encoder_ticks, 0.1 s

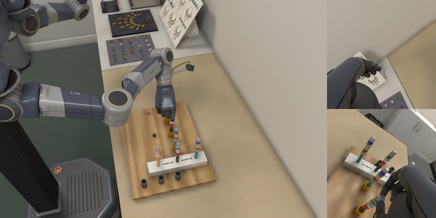R joints 3 76 -84 50 51 -115 141, 570 -138 149, 3 -3 -100, -16 -99 3, 2, tips 18 34 106, 18 58 108, 7 45 63, -10 42 56, -22 42 51. L joints 48 77 -28 93 52 -115 13, 505 339 417, 0 0 -100, -100 0 0, 96, tips 15 12 123, 21 -106 124, 4 -106 125, -13 -107 122, -28 -104 102. Torso joints 626. Base. Camera 390 -814 974, 15 65 -74, 97 -23 -1
2086,2915,1089,2612,2626,737,3656,2,18,34,106,18,58,108,7,45,63,-10,42,56,-22,42,51,2591,2921,1727,3108,2642,739,2199,96,15,12,123,21,-106,124,4,-106,125,-13,-107,122,-28,-104,102,626,0,0,2048

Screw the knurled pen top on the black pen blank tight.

2010,2964,1008,2411,2817,736,3792,0,18,38,104,20,52,105,7,44,64,-10,42,56,-22,42,51,2591,2921,1727,3108,2642,739,2199,96,15,12,123,21,-106,124,4,-106,125,-13,-107,122,-28,-104,102,627,0,0,2048
